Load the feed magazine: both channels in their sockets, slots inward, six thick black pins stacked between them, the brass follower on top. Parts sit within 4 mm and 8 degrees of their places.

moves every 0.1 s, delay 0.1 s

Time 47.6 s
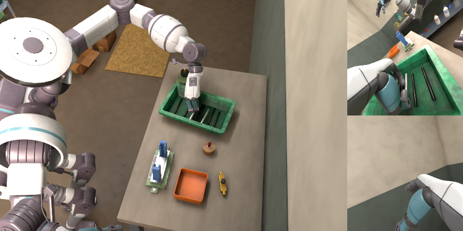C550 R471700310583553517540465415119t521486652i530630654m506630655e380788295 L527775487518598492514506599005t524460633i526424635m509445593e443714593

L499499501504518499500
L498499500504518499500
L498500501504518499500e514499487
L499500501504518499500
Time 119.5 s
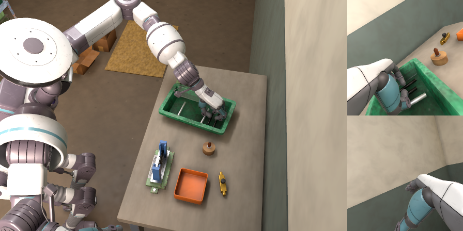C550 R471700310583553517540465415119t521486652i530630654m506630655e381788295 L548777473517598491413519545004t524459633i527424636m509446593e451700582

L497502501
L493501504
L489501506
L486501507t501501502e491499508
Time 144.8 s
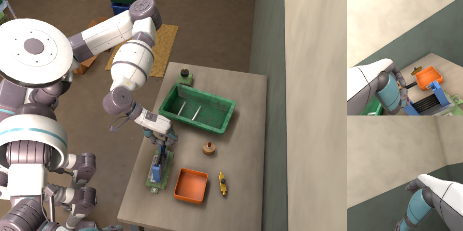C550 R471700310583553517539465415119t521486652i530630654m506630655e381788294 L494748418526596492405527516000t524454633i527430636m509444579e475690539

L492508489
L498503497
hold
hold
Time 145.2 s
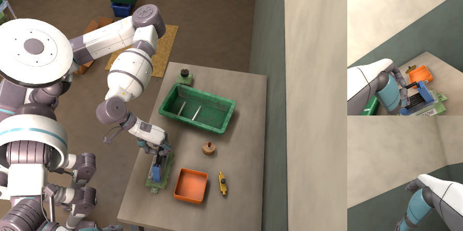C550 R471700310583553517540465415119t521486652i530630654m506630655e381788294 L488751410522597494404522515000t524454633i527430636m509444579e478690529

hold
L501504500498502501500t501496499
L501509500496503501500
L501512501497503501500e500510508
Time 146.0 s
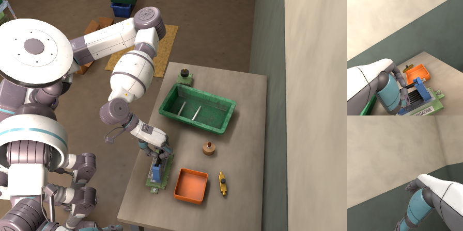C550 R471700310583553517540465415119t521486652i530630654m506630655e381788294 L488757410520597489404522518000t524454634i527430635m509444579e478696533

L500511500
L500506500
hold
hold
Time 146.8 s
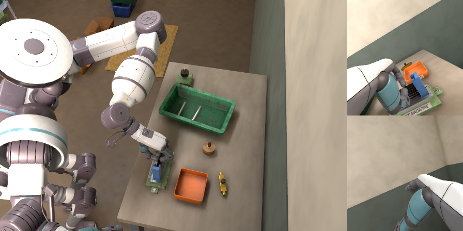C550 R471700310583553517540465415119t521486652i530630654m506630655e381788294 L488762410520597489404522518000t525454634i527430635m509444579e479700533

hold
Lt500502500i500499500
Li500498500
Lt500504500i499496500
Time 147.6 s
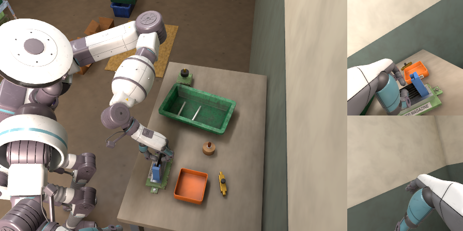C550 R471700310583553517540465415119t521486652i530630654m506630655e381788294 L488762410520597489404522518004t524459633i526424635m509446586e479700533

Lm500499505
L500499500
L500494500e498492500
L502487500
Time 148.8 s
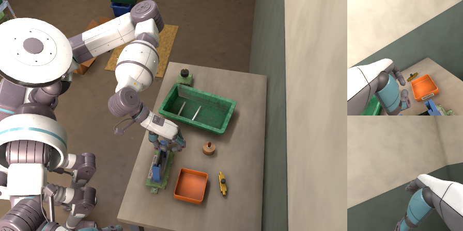C550 R471700310583553517540465415119t521486652i530630654m506630655e381788295 L498741407520597489404522518005t524459634i526424635m509445593e476689534

L500500500
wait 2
Lt500504505i499495507m499500505
Lt500518516i500478518m498497525
Lt501538520i503460519m498472550
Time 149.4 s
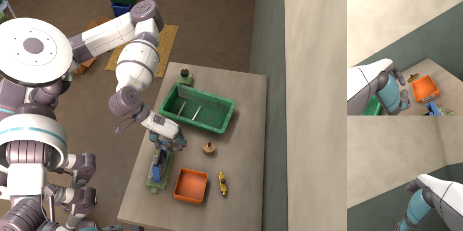C550 R471700310583553517540465415119t521486652i530630654m506630655e381788295 L499740407520597489404522518006t524460635i526422638m509446594e476688534

Lt501544512i506457508m499433552
Lt498534502i506472499m502437532
Lt496518498i505487498m502455509
Lm502481500
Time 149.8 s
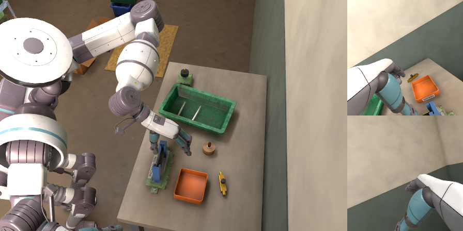C550 R471700310583553517540465415119t521486652i530630654m506630655e381788295 L499740407520597489404522518105t525507654i531374654m507389654e476688534

hold
Lt500501500
L501500500t500494502i500502501m500501500
L509501498499500499500t500490502i500505501m500505500
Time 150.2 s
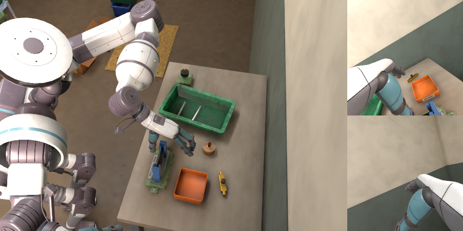C550 R471700310583553517540465415119t521486652i530630654m506630655e381788295 L499740407520597489404522518119t521513652i533371654m509370654e476688534

L520503495499499498500t500488501i500508500m500508500
L532505492496498495500t500489500i500509500m500510500e504510496
L540507491493497491500t500491499i500509499m500510500e504512496
L545507491492495489500t500491500i500509500m500511500
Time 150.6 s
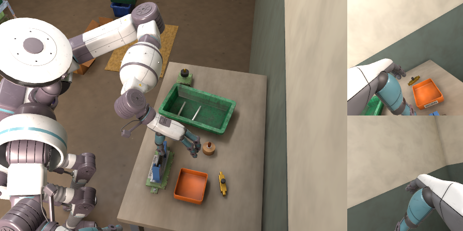C550 R471700310583553517540465415119t521486652i530630654m506630655e381788294 L505741405523597488405524517104t522502654i533379655m509377654e477691533

L546507491492495491500t500490500i501510500m500511500
L548507490493495497500t500490500i501510500m500511500e507518492
L550508490495495504500t500490500i500511500m500511500e507514487
L546509490497496510500t500491500i500511500m500511500e507512483
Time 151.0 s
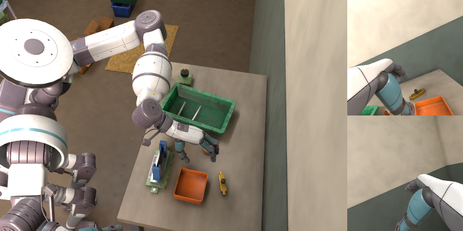C550 R471700310583553517540465415119t521486652i530630654m506630655e381788294 L527744400534592479407536506075t522488653i534393655m509392654e480698530

L539511492499497514500t500491500i500511500m500511500e506509483
L531515494501497516500t500492500i500510500m500510500
L525518495502497516500t500491500i500505500m500505500
L519524496502498516500t500498500i500505500m500505500
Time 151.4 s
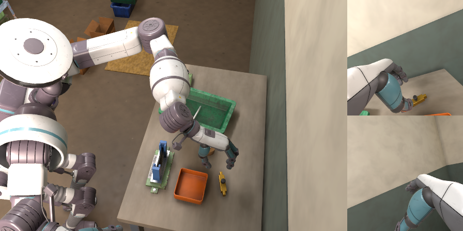C550 R471700310583553517540465415119t521486652i530630654m506630655e381788294 L543749396517596480402517501050t522477653i534407655m509406654e482702522

L515528497502498515500t500497500i500504500m500504500
L511529498502499512500t500496499m500503499e504515485
L507526498501500507500t500500499i500501500m500501500e503511489
L504517499t500498500i500501500m500501500
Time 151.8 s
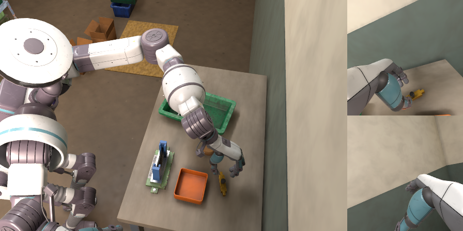C550 R471700310583553517540465415119t521486652i530630654m506630655e381788294 L549760395496599484400495499040t522472653i534413655m509412654e485709514

Lt500491499i499505499m500505499
Lt500500501i499500500m500501500
Li500498500
hold
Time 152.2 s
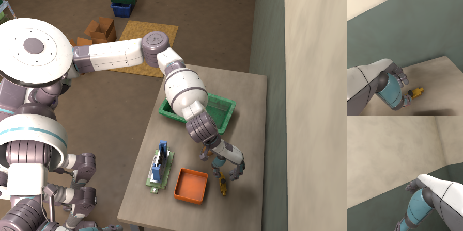C550 R471700310583553517540465415119t521486652i530630654m506630655e381788294 L550764395493598484400493499031t522467653i533416654m509415654e485711513

Lt500502500i501499500
L500501500
L500507499500499501500
L499514498
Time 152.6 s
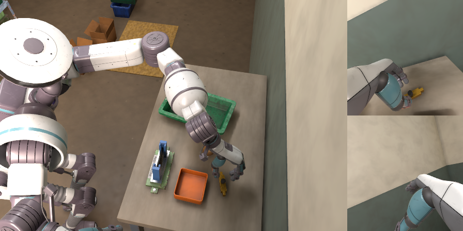C550 R471700310583553517540465415119t521486652i530630654m506630655e381788294 L550765394494598484400493499038t521472653i534413654m509413654e485711513

L499520496
L499522496
L499519497e501507497
L499515498
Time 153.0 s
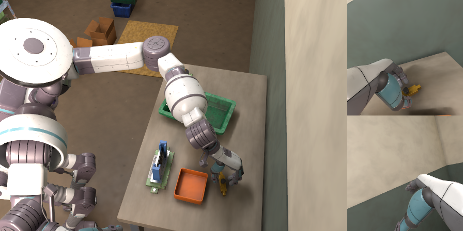C550 R471700310583553517540465415119t521486652i530630654m506630655e381788294 L549772393493598484400492498038t521472653i534413654m509413654e485716511

L499509499
hold
L500502500501500500500
Lm500499501
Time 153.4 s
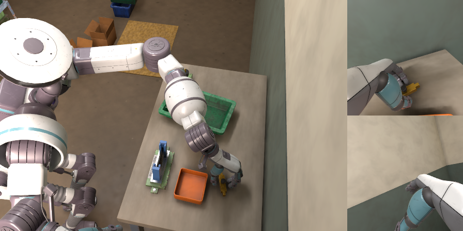C550 R471700310583553517540465415119t521486652i530630654m506630655e381788294 L549776393493598484400493498038t521472653i534413654m509413654e486717511

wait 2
Lt500498500m500499501
Lt500495500i500504500m500503501
Lt500494500m500504500
Lt500495500i500504500m500505500
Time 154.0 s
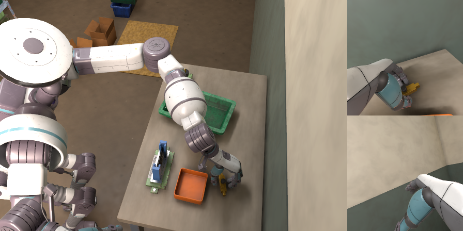C550 R471700310583553517540465415119t521486652i530630654m506630655e381788294 L549776393494599485400493498035t521469653i534414654m509414654e486717511

Lt500496500i500504500m500505500
L499501500t500496500i500504500
Lt500496500i500505500m500504501
Lt500495500i500505500m500504500
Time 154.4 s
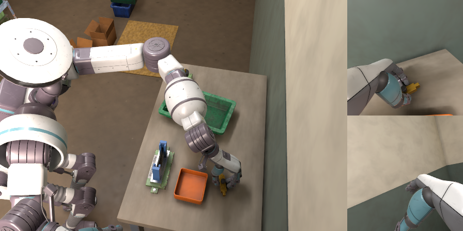C550 R471700310583553517540465415119t521486652i530630654m506630655e381788294 L549776393493599485400493498024t522464653i534419654m509420654e486717511

Lt499500500i500505500m500505500
Lt500496499i499501500m500502500
Lt501482494i498507497m499507497
Lt503468488i498513495m499512494
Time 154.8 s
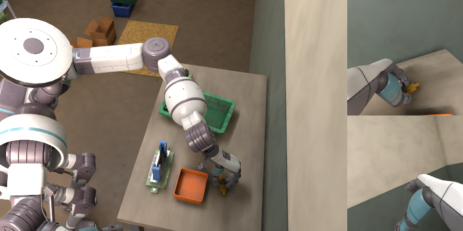C550 R471700310583553517540465415119t521486652i530630654m506630655e381788294 L549776393493599485400493498020t521463654i534423655m509423655e486717511

Lt504463485i498516494m499516493
Lm499516493
Li497517494
hold
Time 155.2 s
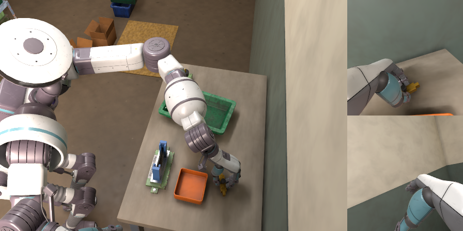C550 R471700310583553517540465415119t521486652i530630654m506630655e381788294 L549776393493599485400493498016t522460653i534423654m509423654e486717511

hold
L500492500
L500482501
L497467501e498482503
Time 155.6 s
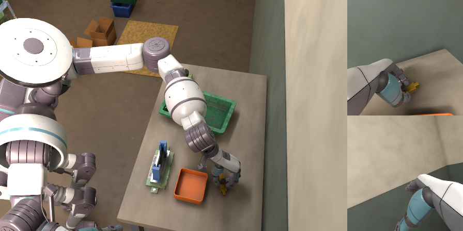C550 R471700310583553517540465415119t521486652i530630654m506630655e381788294 L549775393493599485400493498016t521459653i533423654m509423654e486716511

L493456502499500498500e497476506
L489450503499501493500e495473513
L486452504498502488500e494474518
L481460505498503485500e493476521
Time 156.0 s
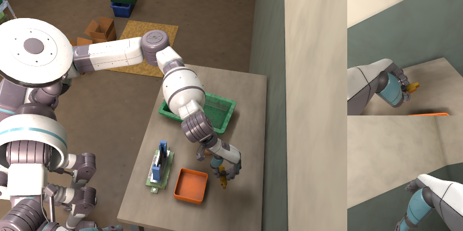C550 R471700310583553517540465415119t521486652i530630654m506630655e381788294 L546759393498599484400497498016t521459653i533423654m509423654e484707514

L475467507497503484500e492479525
L465475509498504485500
L456481512499505488500
L452489513501506494500e491489526
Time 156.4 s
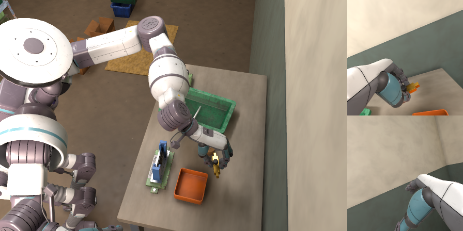C550 R471700310583553517540465415119t521486652i530630654m506630655e381788295 L539745396517596480402518502016t521459653i533423654m509423654e481699524

L452495514502507501500e491489523
L454499513503507508500e492491519
L457498512504507513500
L461500511505507517500
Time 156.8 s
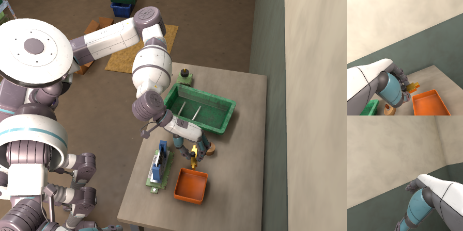C550 R471700310583553517540465415119t521486652i530630654m506630655e381788294 L517741402520596479403522512016t521459653i533423654m509423654e478695534

L464499510504507517500
L462501511503505515500e496499511
L459504512502504512500e495497510
L465509510502502507500
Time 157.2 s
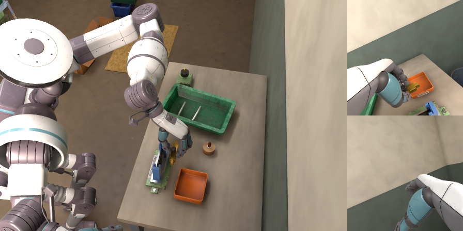C550 R471700310583553517540465415119t521486652i530630654m506630655e381788294 L501742407499599483402503521016t521459653i533423654m509423654e476694540

L476514507
L489510502
L497504500
hold
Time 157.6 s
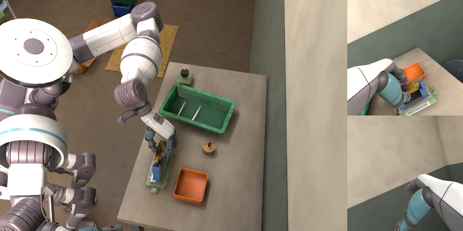C550 R471700310583553517540465415119t521486652i530630654m506630655e381788294 L488746411491599485403495523016t521459653i533423654m509423654e475695542

hold
hold
hold
hold
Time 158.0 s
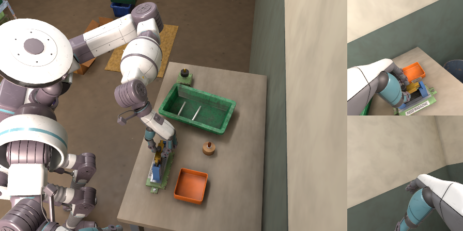C550 R471700310583553517540465415119t521486652i530630654m506630655e381788294 L488746411491599486403494523016t521459653i533423654m509423654e475695542

L501499500
hold
hold
Lt503466486m499517492
hold
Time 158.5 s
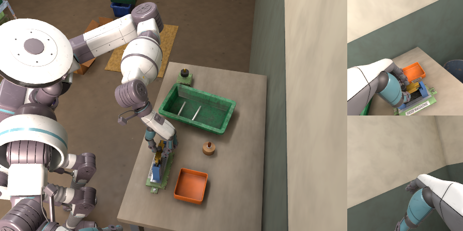C550 R471700310583553517540465415119t521486652i530630654m506630655e381788294 L488746411491599486403494523016t521459653i533423654m509423654e475695542

hold
L499504499499501499500
L499509499499501498500
L499512500
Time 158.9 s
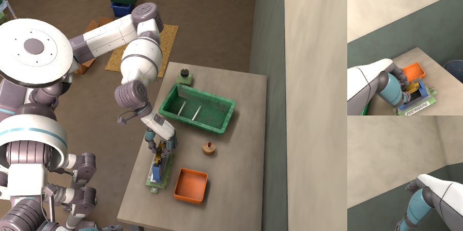C550 R471700310583553517540465415119t521486652i530630654m506630655e381788294 L488747411491599485403495524016t521459653i533423654m509423654e475696542

L500512500500500499500
L500512500
L500510500
L499506500
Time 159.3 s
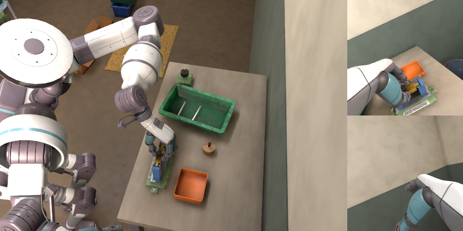C550 R471700310583553517540465415119t521486652i530630654m506630655e381788294 L488753411493599485403497524016t521459653i533423654m509423654e476699542

hold
hold
L500500500t502474490i499513495m499513494
Lt501491498i500505499m500505499
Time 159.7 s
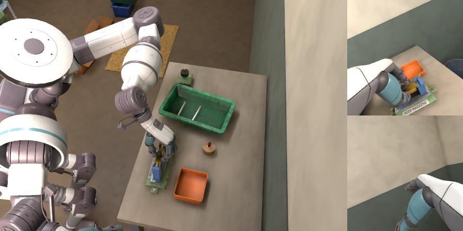C550 R471700310583553517540465415119t521486652i530630654m506630655e381788294 L488754411493599485403497524016t521459653i533423654m509423654e476700542

Lt500501500i500499500m500499500
hold
Li499499500
Lt500500499m500499500
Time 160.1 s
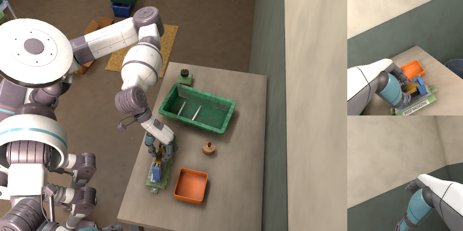C550 R471700310583553517540465415119t521486652i530630654m506630655e381788294 L488754411493599485403497524020t521462653i533421655m509421654e476700542

Lt500502500i500497500m500497500
Lt500508500i500493500m500493500
Lt500511500i500489500m500490500
Lt500512500i500489500m500490500
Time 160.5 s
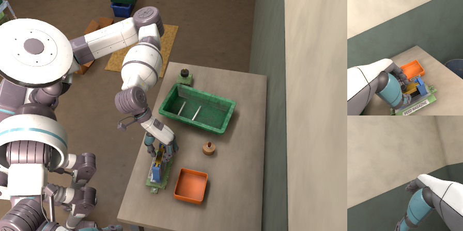C550 R471700310583553517540465415119t521486652i530630654m506630655e381788294 L488754411493599485403497524030t521466653i533416655m509416654e476700542

Lt500511500i501489500m500490500
Lt500510500i501491500m500490500
Lm500494500
Li500498500
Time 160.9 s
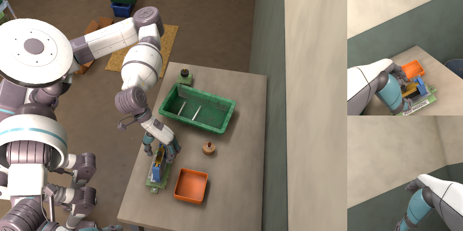C550 R471700310583553517540465415119t521486652i530630654m506630655e381788294 L488754411493599485403497524057t521480653i534403655m509403655e476700542

hold
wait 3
L500499500
L500493500e498492501
L500486501
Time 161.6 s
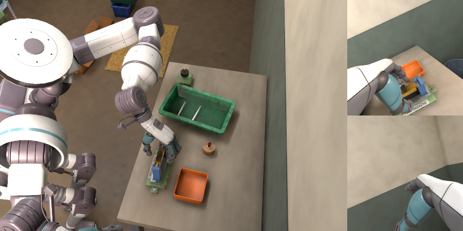C550 R471700310583553517540465415119t521486652i530630654m506630655e381788294 L488754411493599485403497524060t521482653i534402655m509402655e476700542

L496476503
L492469506
L483469512
L475475517e488481515
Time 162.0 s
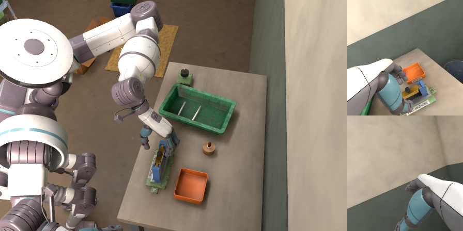C550 R471700310583553517540465415119t521486652i530630654m506630655e381788294 L486743412493599485403497524060t521482653i534402655m509402655e474695543

L471479520
L471479520
L475484518
L481487514
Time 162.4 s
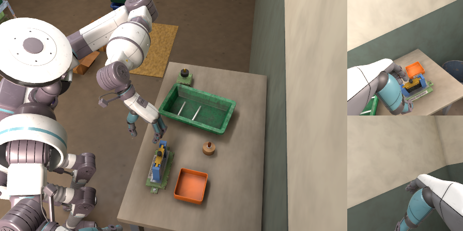C550 R471700310583553517540465415119t521486652i530630654m506630655e380788295 L474734421493599484403497524060t521482653i534402655m509402655e469688551

L489493508
hold
L500500500
hold
